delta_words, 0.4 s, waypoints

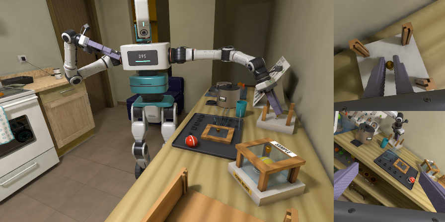R -290 74 992, 91 39 -15, -2 -32 -95, 128. L 534 373 798, 37 85 -38, -72 0 -70, 17. Base. Camera 446, -2 39 92, 100 6 0

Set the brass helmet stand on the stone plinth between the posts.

R right 0 L left 1 down 1 tipaway 0 close 16 B500500500
